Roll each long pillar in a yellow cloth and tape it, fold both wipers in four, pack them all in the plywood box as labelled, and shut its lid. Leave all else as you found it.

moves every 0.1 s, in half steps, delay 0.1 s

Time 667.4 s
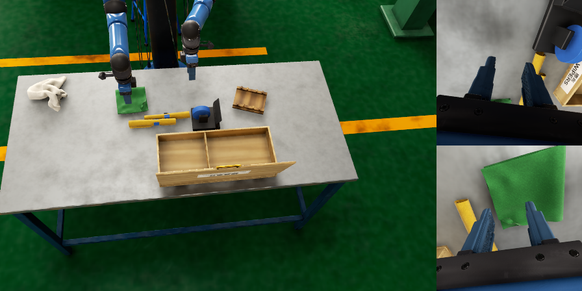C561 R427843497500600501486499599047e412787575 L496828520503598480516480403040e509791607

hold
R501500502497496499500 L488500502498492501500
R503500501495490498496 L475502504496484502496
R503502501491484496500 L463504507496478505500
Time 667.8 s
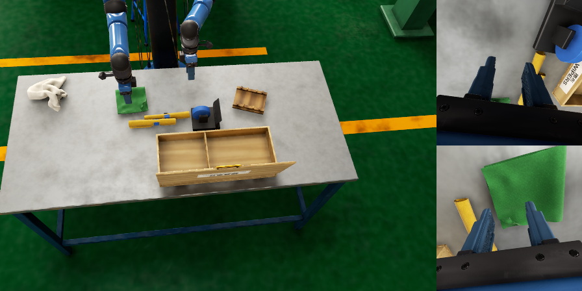C561 R427843497500600499482501598047e412788576 L493828520503598479522479405040e509791608

R501502502488478495495 L452508508494472506494
R500504504486476496500 L447510508494468506500
R502504504486476496500 L447510506493468508500
R502504504488476495500 L448512505493468508500
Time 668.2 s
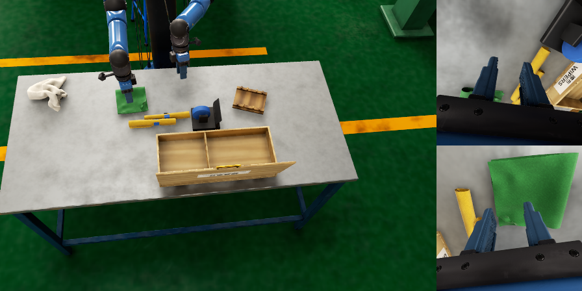C561 R427844497505599490466511593042e411790582 L482830521504597475544476414034e507791609

R503504501488476495496 L448514505495468507496
R503504501488478495500 L448514505494470510500
R503504501488478495500 L447514504493472513500
R504506503487476493500 L446518504493472517500
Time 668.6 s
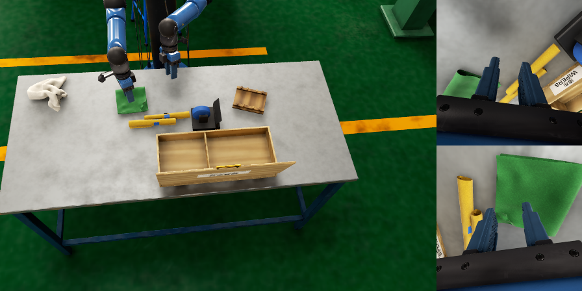C561 R428845498511598483451521584038e409791587 L471834522503596472565476428030e505791609

R504506503487476493497 L442520502493474520500
R504504503488478491500 L442522502493474520500
R505504502490478490500 L442524502493474520497
R505506502492478489500 L444526501494476522500
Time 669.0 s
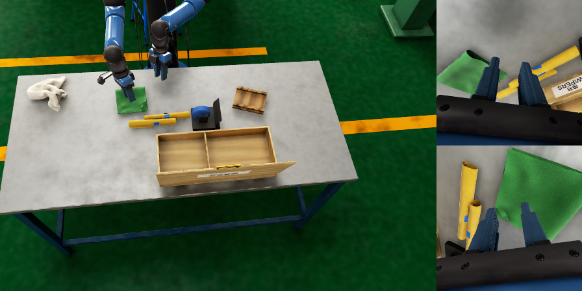C561 R429846498521595477438531572035e408792591 L458839523496594466581483444030e504791609

R508504502491478487497 L445526500494476522500
R508504502491478487500 L449526498493474520500
R508506502489478488500 L453526498493474520500
R508508502489478488500 L461526499493474517500
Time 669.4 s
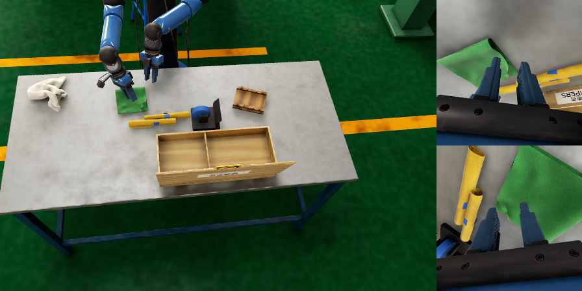C561 R431847498534590475431543558032e407792593 L447845522489591460592494462027e502791609

R511508503491478487497 L467526498494472515500
R511508503491478487500 L471524497496470509500
R510508501492478489500 L478524496497468504500
R512510501492478489500 L479524495498468501500
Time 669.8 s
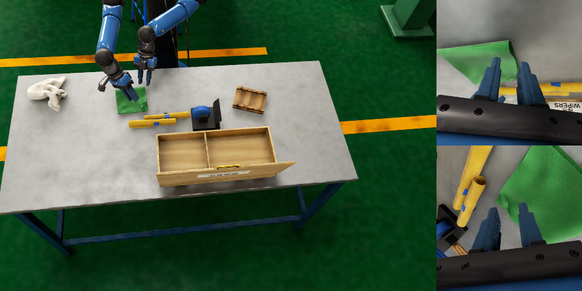C561 R433849499547585476427553543029e406792593 L440850522493589455599500484027e498790607

R513514500491478487497 L481524494498468501500
R514518501491482487500 L484522495498468501500
R515520499491486487500 L488522495498468501500
R516522496493492488500 L493518495500474500500
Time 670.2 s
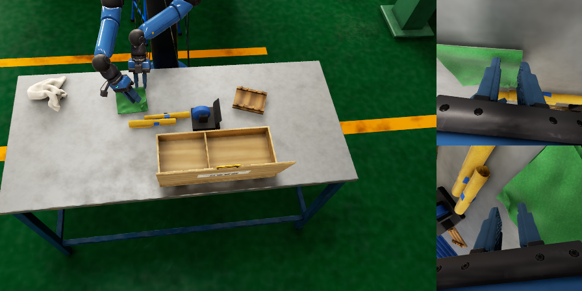C561 R436853499558578477427563528026e406792591 L437856520504588453600500508027e491787602

R518520495496498488500 L496512497500482500500
R512512498 L499506498500490500500
R504504500
hold
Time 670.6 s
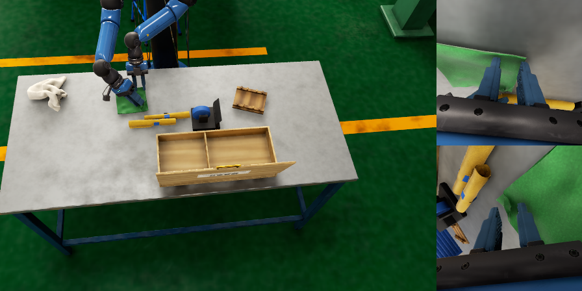C561 R439856498563574477430567526026e406791589 L436857520508588454598500517027e488786600

hold
L499502503
R498500501499500503500 L499504503
R498502501 L498504501
R500502500501500502500 L500504500
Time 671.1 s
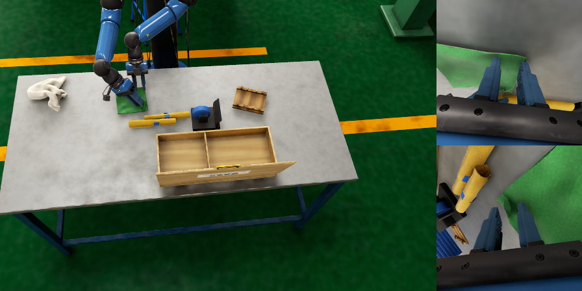C561 R438856498562575476430566526026e406791589 L436858520508588454598500517027e488786600

R502502499 L500504500
R504502498 L500504500
R506502499
R508500498
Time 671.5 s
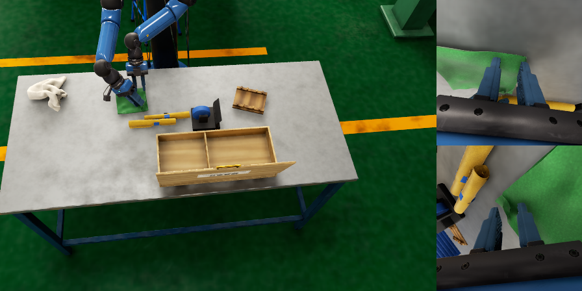C561 R439857498561576477429566526026e406791589 L436859520508588454599500517027e488786600

R507500496
R507500496
R508500498
R508500498
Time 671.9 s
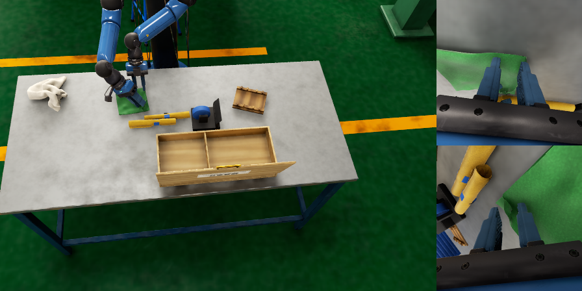C561 R441857497561576477429566526026e406791588 L436859520508588454599500517027e488786600

R507498496
R505498497
R504500498
hold
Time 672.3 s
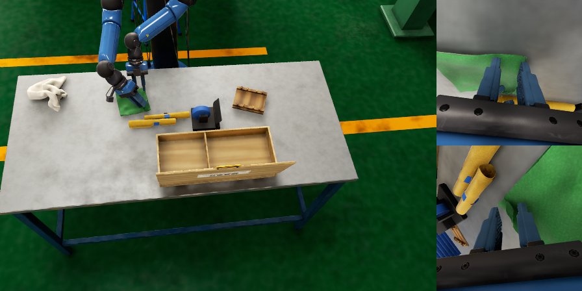C561 R442856497561576477429566526026e406791588 L436859520508588454599500517027e488786600

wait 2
R500498500 L500502500
hold
R500498500
R500498500
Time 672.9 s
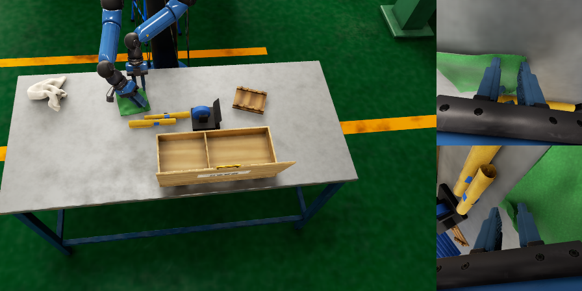C561 R442856497561575477429566526026e406791588 L436859520508588454599500517027e487786600

R502498499 L500504500
R506498499
R505500497
R505500497
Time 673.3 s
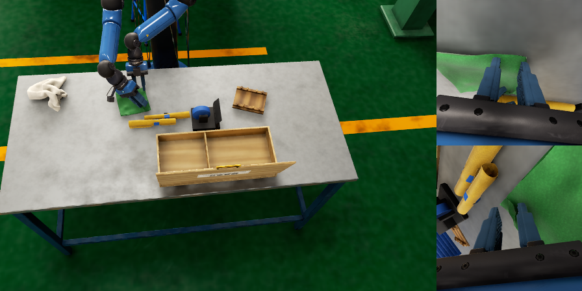C561 R443856497561576477429566526026e407791587 L436859520508588453599500517027e487786600

hold
R504500498
hold
hold
